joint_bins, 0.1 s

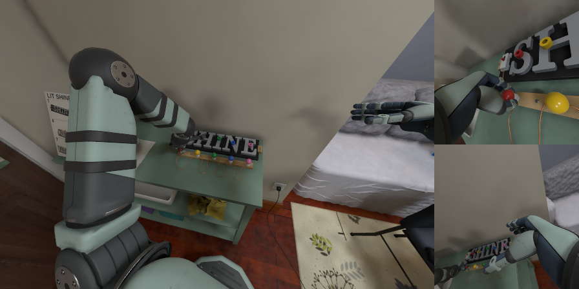R joints 146 61 68 109 35 -24 27, 488 -124 385, -1 95 -31, 96 -8 -26, 81, tips 13 -10 103, 18 89 104, 3 90 105, -11 90 102. L joints 142 20 2 117 43 6 38, 465 393 38, 0 0 -100, -49 -87 0, 11, tips 12 -28 104, 20 -50 106, 5 -51 104, -8 -34 52. Torso joints 683. Base. Camera 127 35 557, 62 31 -72, 44 -90 0

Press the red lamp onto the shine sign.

128 128 128 128 128 128 128 255 128 128 128 128 128 128 128 128 128 128 128 128 131 127 128 122 128 121 123 0 128 128 128 128 128 128 128 128 128 128 128 128 128 128 128 128
